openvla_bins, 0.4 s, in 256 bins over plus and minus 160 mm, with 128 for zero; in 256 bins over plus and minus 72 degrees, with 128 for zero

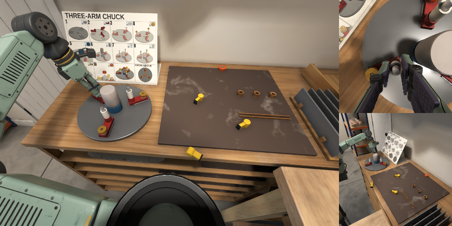R -288 -97 584, 24 49 84, 55 64 -53, 20. Camera 1338, 0 -63 -78

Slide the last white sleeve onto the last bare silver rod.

128 128 128 128 128 128 66
